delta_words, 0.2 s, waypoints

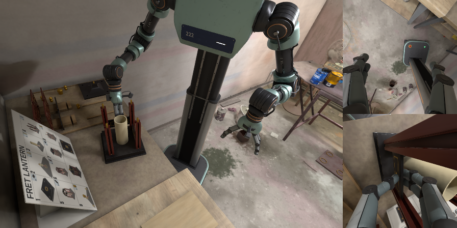R -191 700 707, 12 92 -38, 35 -39 -85, 2, tips 0 -9 145, 12 10 147, -12 9 148. L 364 613 532, 0 100 0, -89 0 46, 126, tips 0 75 145, 12 -74 147, -12 -74 147. Base. Camera 1669, 7 67 74, 99 -11 0

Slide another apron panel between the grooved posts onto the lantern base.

R down 24 near 1 tipaway 0 close 2t500507497i500492497m500490496 L right 0 B500500500
